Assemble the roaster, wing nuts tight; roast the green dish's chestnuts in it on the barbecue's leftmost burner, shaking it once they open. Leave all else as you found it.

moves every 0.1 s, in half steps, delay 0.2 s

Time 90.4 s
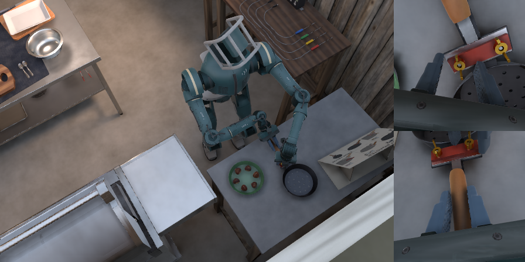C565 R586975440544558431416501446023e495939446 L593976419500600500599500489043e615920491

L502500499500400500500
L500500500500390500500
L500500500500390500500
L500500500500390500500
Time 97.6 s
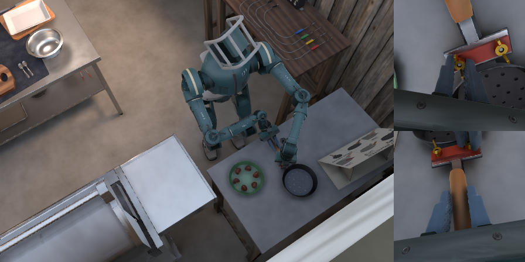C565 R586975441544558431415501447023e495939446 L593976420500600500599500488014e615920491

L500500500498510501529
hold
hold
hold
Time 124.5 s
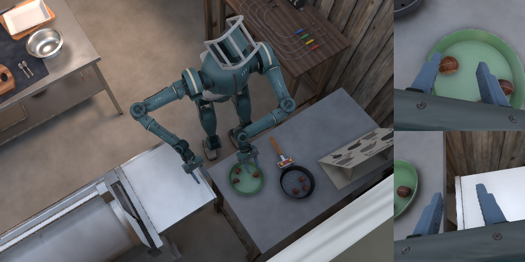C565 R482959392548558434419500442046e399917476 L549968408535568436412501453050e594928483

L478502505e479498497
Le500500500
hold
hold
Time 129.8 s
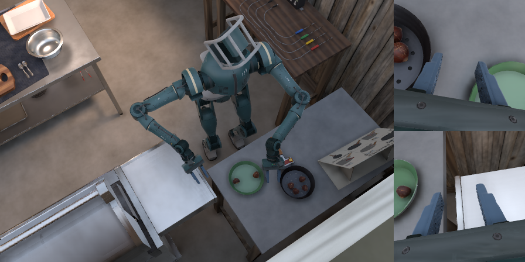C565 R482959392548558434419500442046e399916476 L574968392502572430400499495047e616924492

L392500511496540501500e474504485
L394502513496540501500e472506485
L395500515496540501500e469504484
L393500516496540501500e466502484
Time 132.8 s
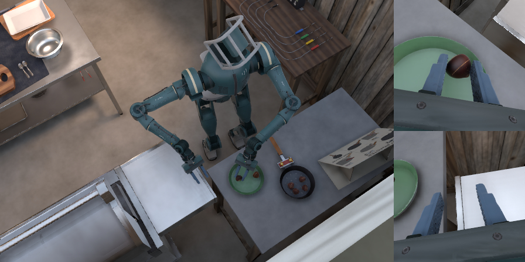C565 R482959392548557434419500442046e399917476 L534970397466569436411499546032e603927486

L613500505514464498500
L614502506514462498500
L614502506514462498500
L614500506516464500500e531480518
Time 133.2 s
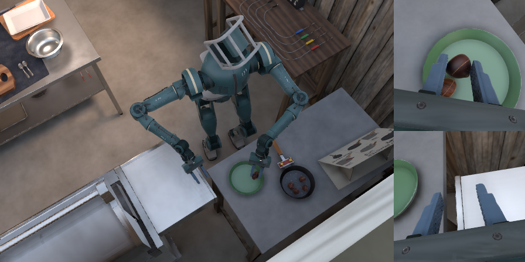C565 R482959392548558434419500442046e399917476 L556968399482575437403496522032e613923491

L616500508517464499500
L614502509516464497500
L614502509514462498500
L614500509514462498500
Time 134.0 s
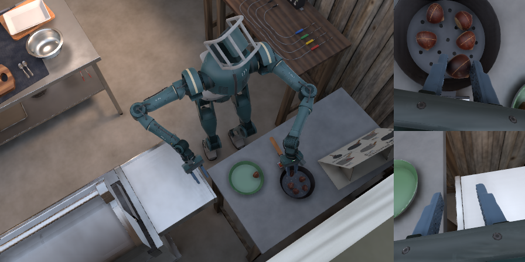C565 R482959392548558434419500442046e399917476 L606968403514588455406498467032e624918498

L518574500
L504564499500498500510
L498538501499500498507
hold
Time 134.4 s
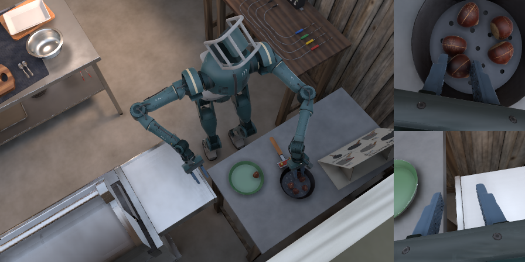C565 R482959392548558434419500442046e399917476 L615981404518590461409500458033e623922498

L500500500500500500500
hold
hold
hold
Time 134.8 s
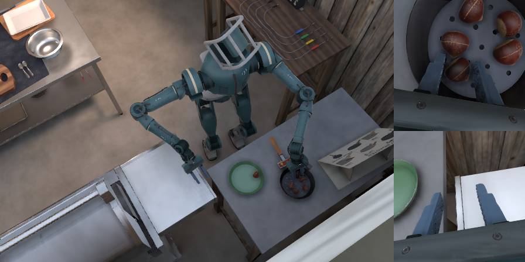C565 R482959392548558434419500442046e399917476 L615984404519590460409500458039e623925498

L497454500
L490416501497504500509
L469418500493512501500
L440450500490522501500
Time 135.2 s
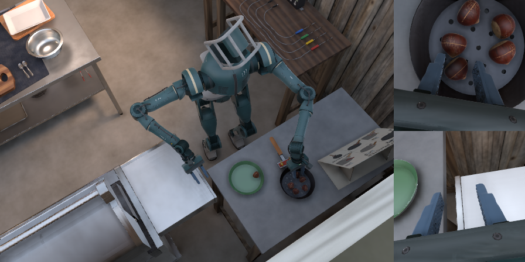C565 R482959392548558434419500442046e399917476 L614978403519590460409500458039e623923498

L412478498484534500500
L395494499479542499500e507504505
L386502501477544498500
L386502501476544499500
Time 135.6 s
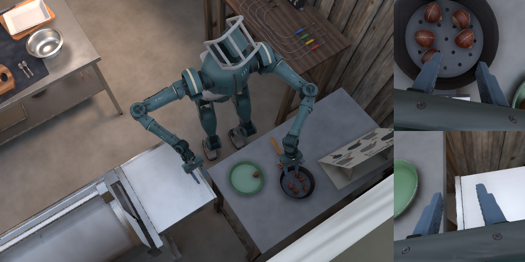C565 R482959392548558434419500442046e399917476 L600968403510585448403497477048e626919500

L383502501477546501500
L383500501479546499500
L383502503479546499500
L392500504480542501500e480516485
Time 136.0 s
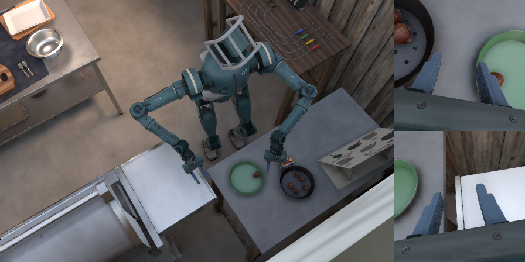C565 R482959392548558434419500442046e399917476 L575968403490575434401497512048e625922500

L434500503486526502500e487508490
L477500501
hold
hold
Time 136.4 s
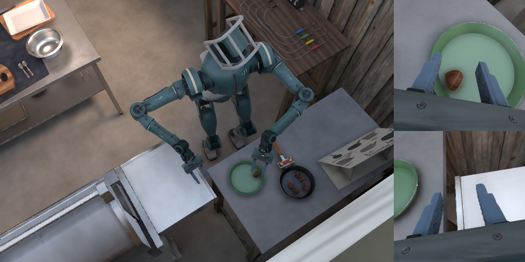C565 R482959392548558434419500442046e399917476 L556969404474567430407501536048e621925497

hold
L500500500
L500520500502500499494
L499554498503500500500
L497572500
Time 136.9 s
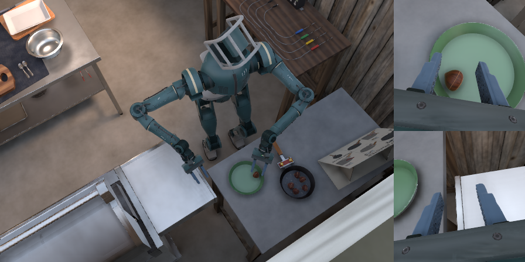C565 R482959392548558434419500442046e399916476 L556969404474566430406500535048e622925497

L497564500
L498540501
L500516500
hold
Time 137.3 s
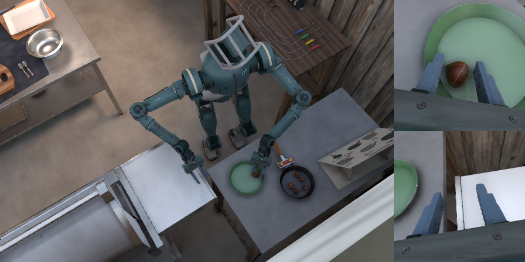C565 R482959392548558434419500442046e399916476 L556983404474567431407500536042e620932497

hold
L500500500500500500460
L500500500500500500460
L500500500500500500462
hold
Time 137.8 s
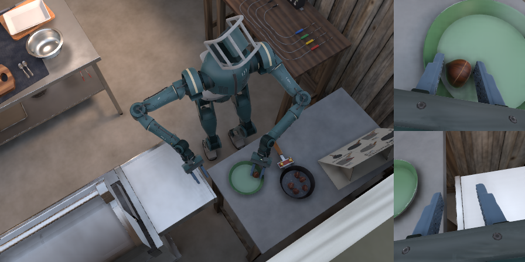C565 R482959392548558434419500442046e399916476 L556984404474567431406500535038e619934497

hold
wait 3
L503456500e507470496
L507418499502498499500e512448495
L525420495507488499500e510450497
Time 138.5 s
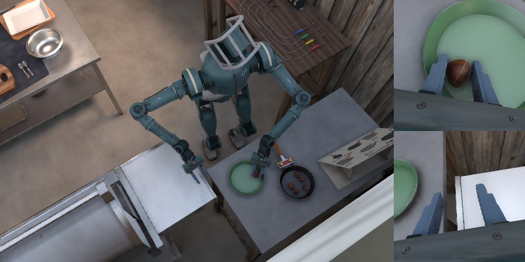C565 R482959392548558434419500442046e399916476 L556984404474567431406500535032e619934497

L543448493511478501500e506464498
L568476488516468500500e504474499
L585492487518460500500e502480499
L589500488521456501500e499484498
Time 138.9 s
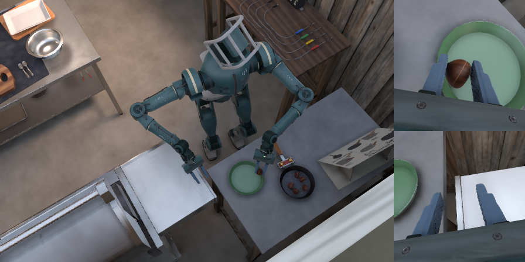C565 R482959392548558434419500442046e399917476 L561969403479570432404498527032e621924497

L589500488521456501500e494482492
L589502488521456501500
L589502488523456499500
L585502489521458501500
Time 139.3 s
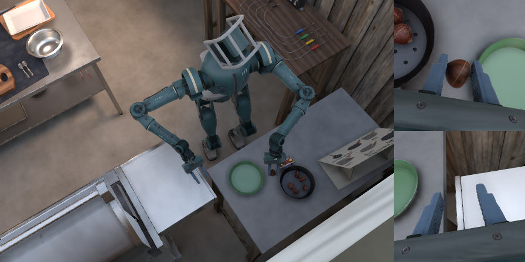C565 R482959392548558434419500442046e399916476 L580968400499580440400496496032e621920496

L578510490520462499500
L556536492514472498500
L531564497507484499500
L514572498
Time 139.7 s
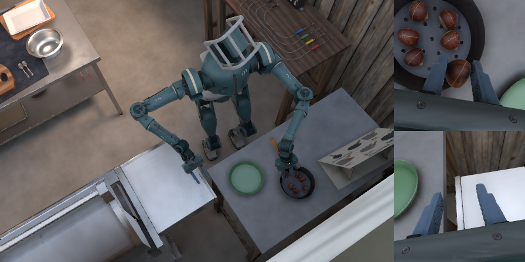C565 R482959392548558434419500442046e399917476 L598969398515589456407498464032e617918493

L503560500500498500510
L500536500500500500509
hold
hold
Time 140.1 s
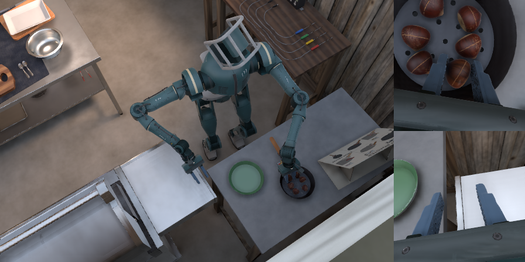C565 R482959392548558434419500442046e399917476 L603982398518590461410500457038e614924491

hold
hold
L500456500
L500412503499500498496
L497404515
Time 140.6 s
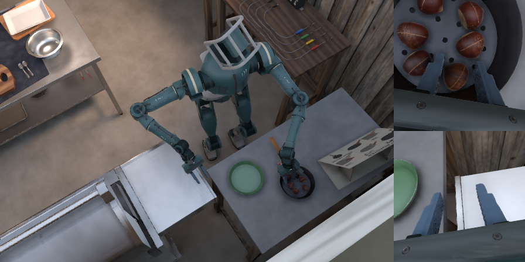C565 R482959392548558434419500442046e399917476 L603984398518590460409500458041e613925491

L491426533496500498500
L488456557492500496500
L484482581491500495500
L480504592488500495500
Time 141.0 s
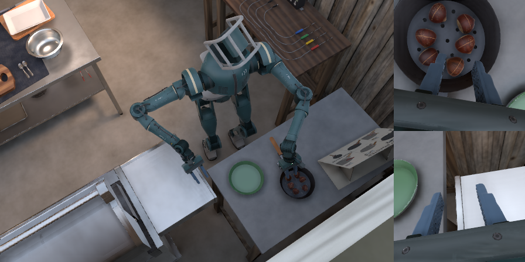C565 R482959392548558434419500442046e399917476 L602966401519589459409500458037e619916494

L478518596488502495500
L477532594488502495500e545508551
Re500498500 L481538586489500493500
L488526554495500497500
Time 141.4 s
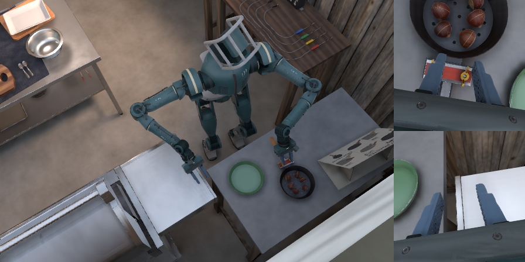C565 R482959392548558434419500442046e399917476 L598965420523584450409500458037e632916506

hold
hold
hold
L499538493
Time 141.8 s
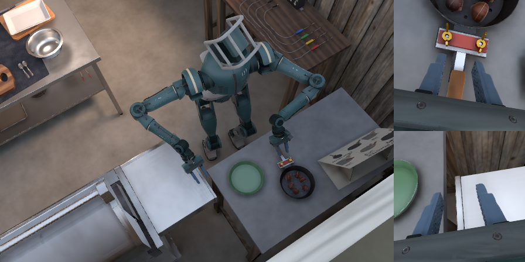C565 R482959392548558434419500442046e399917476 L595970432525580445409500458037e636917512

L498570486
L502562483500498500500
L507534484
L508520485
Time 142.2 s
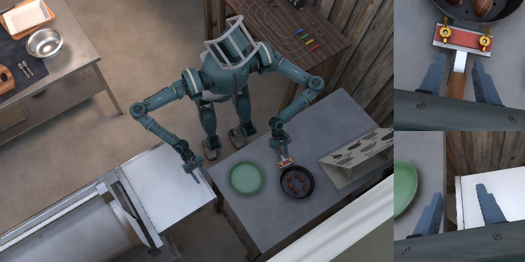C565 R482959392548558434419500442046e399917476 L595978430525580446409500458037e635921511

L507518486
L504512492
L500504497
hold
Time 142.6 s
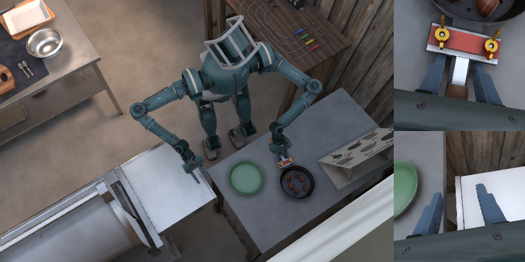C565 R482959392548558434419500442046e399917476 L596984427525580446409500458037e634924509

L500498500500500500462
hold
hold
hold
hold
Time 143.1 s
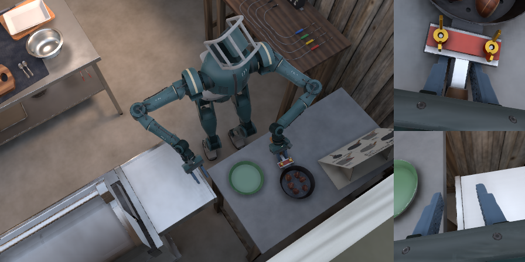C565 R482959392548558434419500442046e399917476 L596984426525580446409500458027e634924509

hold
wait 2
R510462518499498498500 L499488498497502500500
R518422537499496498500 L500474497493502498500
R521406547499494498500 L500454497492502499500
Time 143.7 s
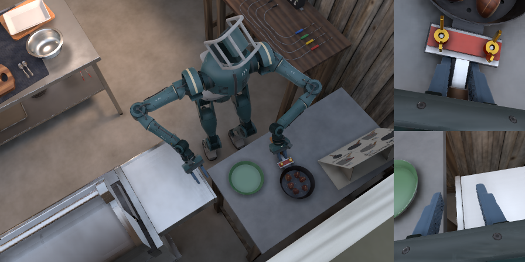C565 R482959393548558434419500442046e399917476 L597984427526580446409501458024e633924509

R520408546497494500500 L499440498490502498500
R521408545496494498500 L496432495
R521408545497494497500 L487428500488504495500
R521410545499494498500 L470440504492512496500
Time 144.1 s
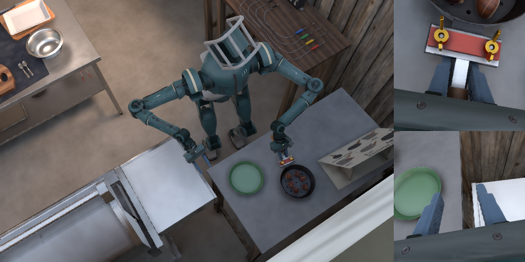C565 R487939402551556435421500438046e397915480 L596976427524581446409500458024e634921510

R521408545499492498500 L454456507491518495500
R521408545497492497500 L434474511492524496500e494488489
R519414542e512488480 L419480512490530498500e490492485
R512448527499498498500e508486485 L412486516490532498500e489498483
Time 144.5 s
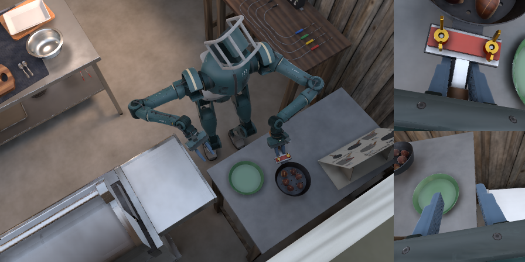C565 R491918412555554436424500435046e397913479 L589967428519580444405500468024e634917509

R506482511 L412484516487532497500e486502483
R500500503500498500500 L413488518489532499500e481500480
L412486516490532501500e479496478
L415486516492532499500
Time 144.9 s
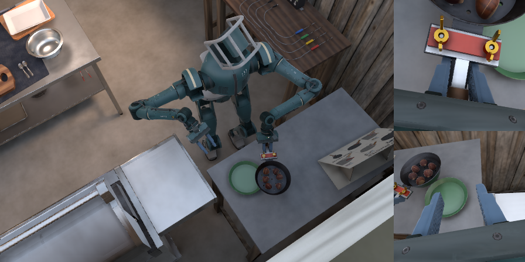C565 R494909416557553437425500433046e399911476 L570965431505579440400500492024e631916505

L413486518490532501500
L413486518490532501500
L413486518490532501500
L413486518491532502500e468498474
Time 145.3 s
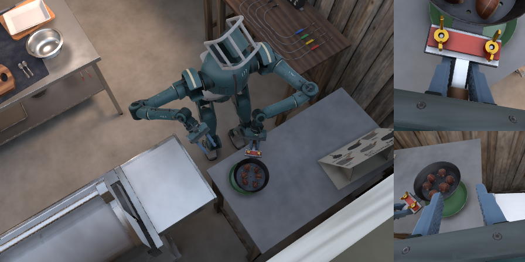C565 R494909416557553437426500433046e399911476 L551964435490580440401500517024e625915499

L420486517490528503500e471498477
L452488511490518503500e481504487
L485492504e500506500
L502492499e505504503
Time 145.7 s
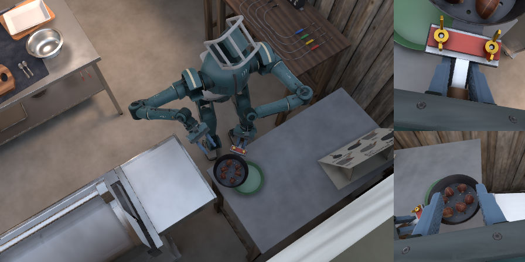C565 R494909416557553437426500433046e399911476 L533963438477580444408501539024e617914493

L502492499e505504503
L500492500489500506500e507506505
hold
L502492499489500506500
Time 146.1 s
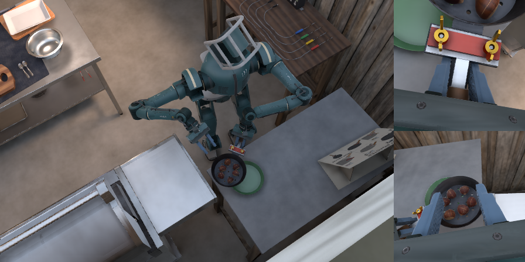C565 R494909416557553437426500433046e399911476 L532963438476579444408501540024e616914492

L500492500
hold
hold
L500492500491500505500
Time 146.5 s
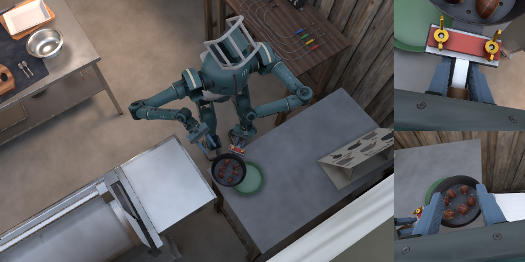C565 R494909416557553437426500433046e399911476 L532963438475578443408500540024e617915493

hold
hold
B499497499
L500490500490500503500 B498494497
L499490498 B497491495
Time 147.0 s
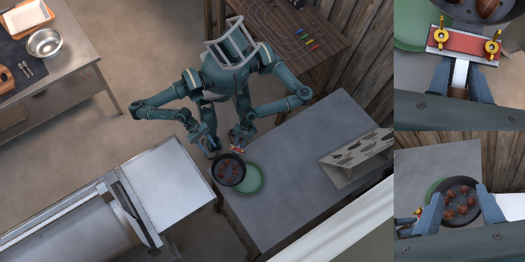C565 R494909416557553437426500433046e399911476 L532963439475578443408499540024e617915493

B496488493
B495485491
B495483490
B494480489
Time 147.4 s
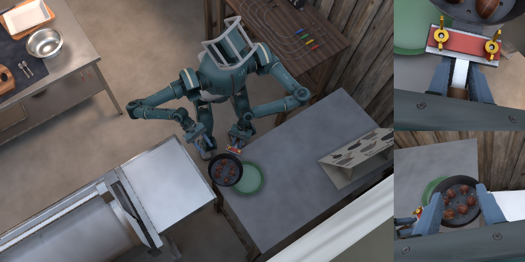C565 R488909416556553437425500434046e394911477 L527963438474578443409500541024e613915491

B493477487
B492475486
B491473484
B490470483
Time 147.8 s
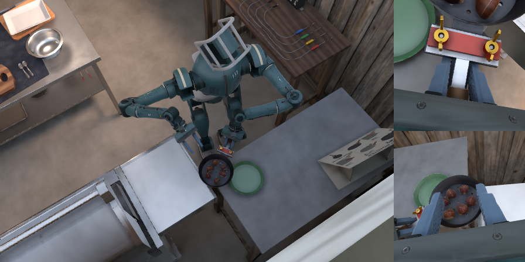C565 R475909417554553435423500437046e383911481 L514963437472578444410499544024e602915487

B490468482
B490467481
B489466480
L500492500 B488464480
